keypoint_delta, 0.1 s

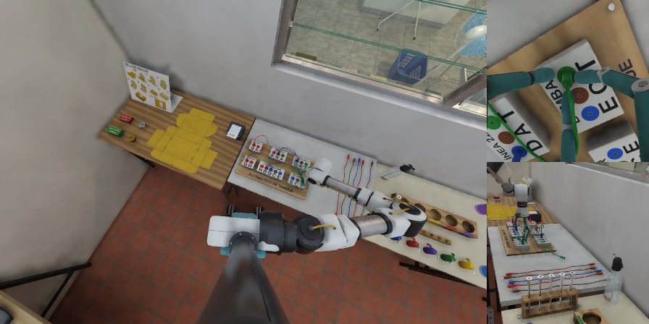R 411 1126 295, 1 100 0, -99 1 -13, 23, tips 0 -24 199, 13 8 200, -13 8 200. Base. Camera 1208, -1 93 36, 100 1 0

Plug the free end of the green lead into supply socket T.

R500500500505500501496500500t500494500i500500500m500500500
